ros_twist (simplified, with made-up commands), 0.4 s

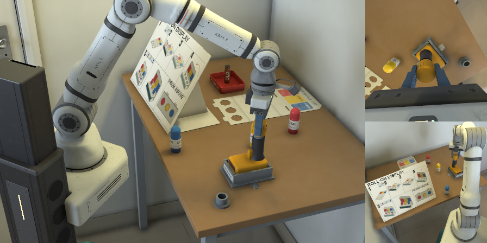R 259 -503 163, 0 1 -100, -98 -19 0, 38. Base. Camera -998 -931 1024, 74 40 -54, 47 -88 -1

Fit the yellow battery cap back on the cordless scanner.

twist: {linear: {x: 0.000, y: 0.000, z: -0.018}, angular: {x: 0.00, y: 0.00, z: 0.00}}
gripper: {position: 0.000}
cmd_vel: {linear: {x: 0.000, y: 0.000}, angular: {z: 0.000}}
